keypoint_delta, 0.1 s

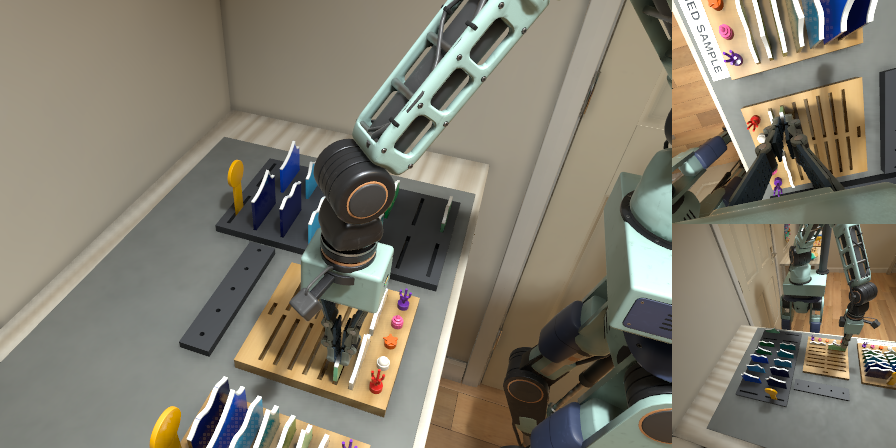R 28 598 439, 0 100 0, -95 0 33, 5. Base. Camera 688, 2 65 76, 100 -4 0

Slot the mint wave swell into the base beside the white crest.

R500503500495499502505499499
